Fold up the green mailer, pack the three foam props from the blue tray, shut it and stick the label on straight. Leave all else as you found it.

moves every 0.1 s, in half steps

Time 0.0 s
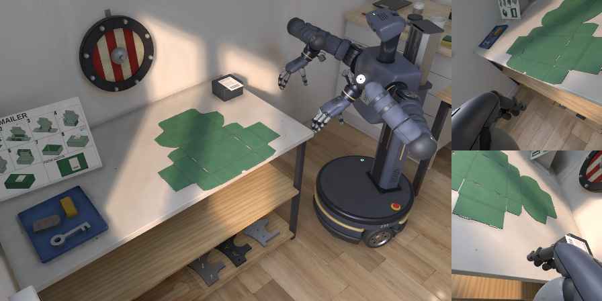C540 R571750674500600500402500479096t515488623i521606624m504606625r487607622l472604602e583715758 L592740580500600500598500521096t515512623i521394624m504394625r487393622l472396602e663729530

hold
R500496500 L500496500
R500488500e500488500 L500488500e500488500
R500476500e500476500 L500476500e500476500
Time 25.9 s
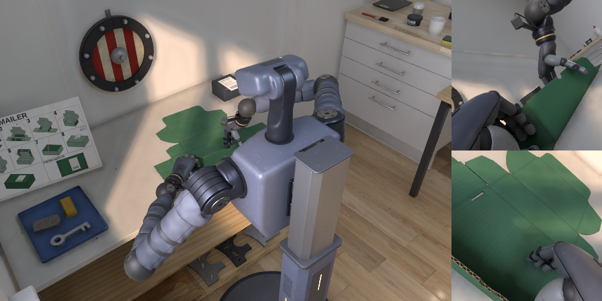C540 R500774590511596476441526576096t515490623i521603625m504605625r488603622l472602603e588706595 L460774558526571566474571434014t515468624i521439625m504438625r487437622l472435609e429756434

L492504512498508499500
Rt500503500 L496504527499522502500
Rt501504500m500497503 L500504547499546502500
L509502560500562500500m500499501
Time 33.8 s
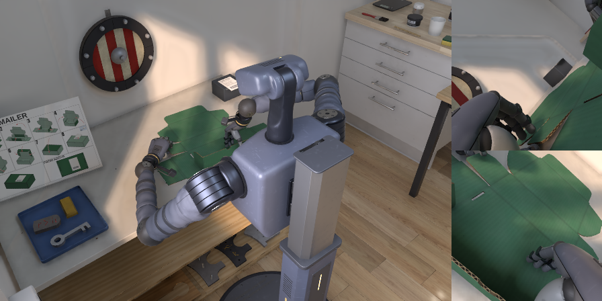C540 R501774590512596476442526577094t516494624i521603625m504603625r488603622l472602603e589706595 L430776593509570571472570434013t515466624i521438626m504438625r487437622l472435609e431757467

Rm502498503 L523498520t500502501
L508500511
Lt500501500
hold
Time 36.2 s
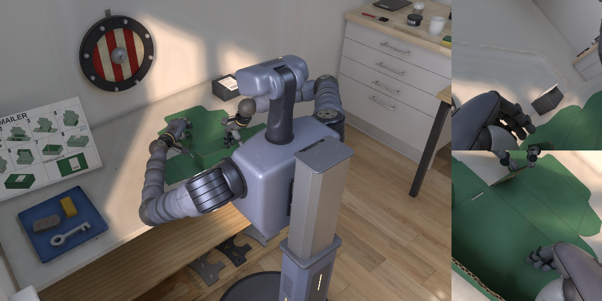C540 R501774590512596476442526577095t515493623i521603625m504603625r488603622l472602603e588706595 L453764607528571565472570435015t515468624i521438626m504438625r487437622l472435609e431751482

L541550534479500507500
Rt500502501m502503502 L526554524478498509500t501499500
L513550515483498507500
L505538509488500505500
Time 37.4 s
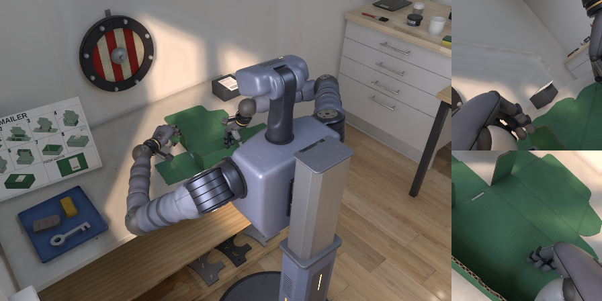C540 R501774590512596476442526577096t515493624i521603625m504603625r488603622l472602603e589706595 L438761589530573562467569435016t515469624i521438626m504438625r487437622l472435609e423748470

L441522411509500500500e503526412
L448530415507492504500
L454538417506484505500
L457540419505476507500
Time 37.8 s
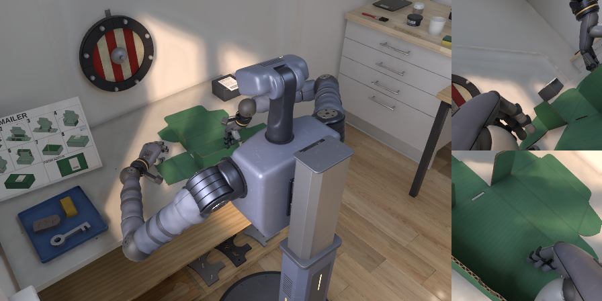C540 R501774590512596476442526577096t515493624i521603625m504603625r488603622l472602603e589706595 L427767569522570568470571437015t515468624i521438626m504438625r487437622l472435609e424753449

Rm502504502 L462540423505474507500
L471534441504480506500
L485520472
hold
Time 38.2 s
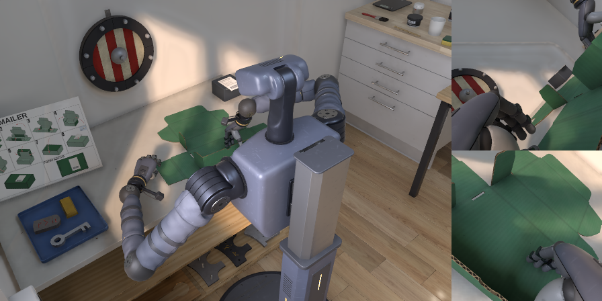C540 R501773590512596476442526577095t515493624i521603625m504603625r488603622l472602603e589706595 L422772559511568572475572435015t515468624i521438626m504438625r487437622l472435609e428755434

L497504505500500500500
hold
hold
hold
hold
hold
hold
hold
Rm503504501
hold
Rt500502500
hold
hold
hold
hold
hold
hold
Rm502504502
hold
hold
hold
hold
hold
hold
hold
hold
hold
Rm502505502
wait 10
Rm502505501
hold
hold
hold
hold
hold
hold
hold
hold
Rm502505502
hold
hold
hold
hold
Rt499501500
Rm502506501
hold
Rt499500500
hold
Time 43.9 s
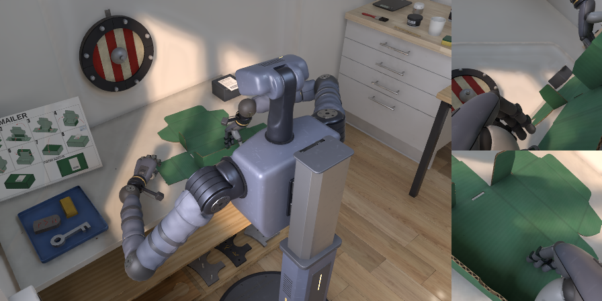C540 R501774590512596476442526577094t515495624i521603625m504603625r488603622l472602603e589706595 L422772559511568572475572436015t515468624i521438626m504438625r487437622l472435609e428755434

hold
hold
L499522511498502499500
L499538515498504499500
L506530516
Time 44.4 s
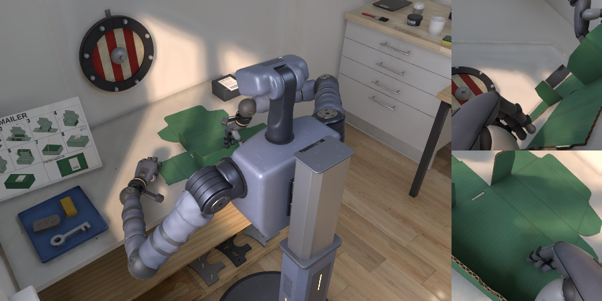C540 R501774590512596476442526577094t515494624i521603625m504604625r488603622l472602603e589706595 L422777560513568572474572436013t515466624i521438626m504438625r487437622l472435609e430757436

L513512515t500501500
L517508515t500504501
L516506517
Rt500501500 L516508517t502504501
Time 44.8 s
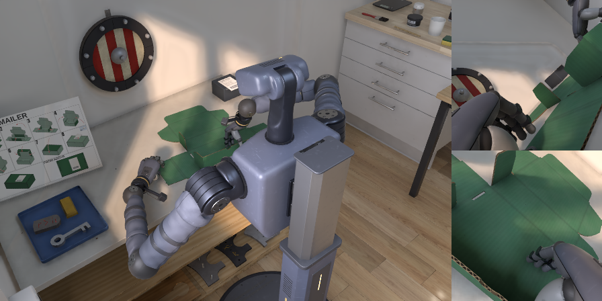C540 R501774590512596476442526577094t515495624i521603625m503604625r488603622l472602603e588706595 L424776561512568572474572436015t511468624i521438626m504438625r487437622l472435609e430757437

L514508516t504503501
Rt501500500m503504502 L513506515t506502501
L511504514t508500501
L509502513t510498501
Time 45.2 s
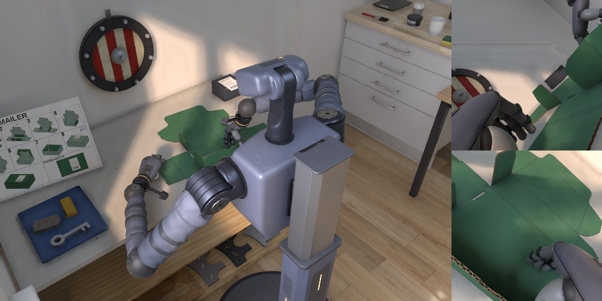C540 R501774590512596476442526577094t516494624i521603625m503604625r488603622l472602603e588706595 L425775562511569572474572435020t509473625i521438626m504438625r487437622l472435609e429757437

L509496513t511496500e505506504
L508484511t512494500
L513466511t512491499
Rm503505501 L525434517500508496500t513488498
